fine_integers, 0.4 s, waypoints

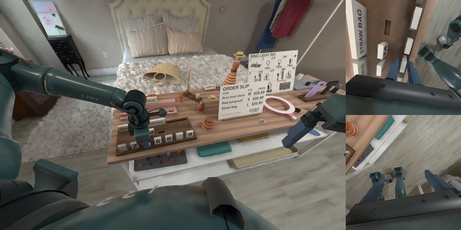R 338 -243 903, 0 0 -100, 0 -100 0, 110. L 350 215 709, 1 0 -100, -86 -52 -1, 24. Base. Head 17 44. Camera 108 24 1143, 69 21 -70, 29 -96 0
33809,-24306,90297,-31415,-8,3,11000,34955,21476,70869,-27312,15421,-129,2385,0,0,0,2973,7692

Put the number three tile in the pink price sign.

33808,-24314,90295,-31413,-7,3,11000,34983,21491,70421,-27315,15408,-150,0,55,-8,7,2897,7682
